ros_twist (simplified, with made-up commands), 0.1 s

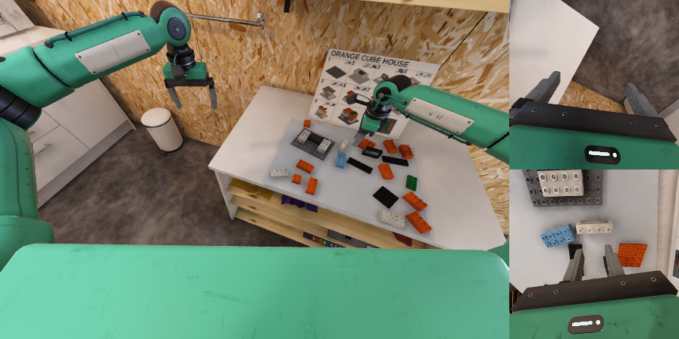R 615 -401 84, 0 0 -100, 89 -46 0, 35. L 620 199 235, 0 0 -100, 0 100 0, 110. Base. Camera 127 0 575, 57 1 -82, 1 -100 0

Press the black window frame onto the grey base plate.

right_twist: {linear: {x: -0.042, y: -0.220, z: -0.005}, angular: {x: 0.01, y: 0.00, z: 0.28}}
right_gripper: {position: 0.028}
left_twist: {linear: {x: 0.000, y: 0.000, z: 0.000}, angular: {x: 0.00, y: 0.00, z: 0.00}}
left_gripper: {position: 0.110}
cmd_vel: {linear: {x: 0.000, y: 0.000}, angular: {z: 0.00}}
